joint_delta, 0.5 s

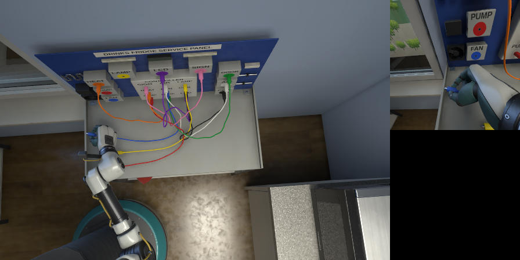R joints -6 18 108 16 -46 57, 485 -279 66, 42 52 -74, 80 -60 3, 2, tips 17 34 124, 16 58 125, 7 45 63, -10 43 56, -22 42 51. Torso joints 440. Base. Camera 142 -557 1270, 16 -7 -98, -41 -91 0

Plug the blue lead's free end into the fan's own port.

R549370455097425795498t502517494i503484493m500500500r500500500l500500500 B500500500
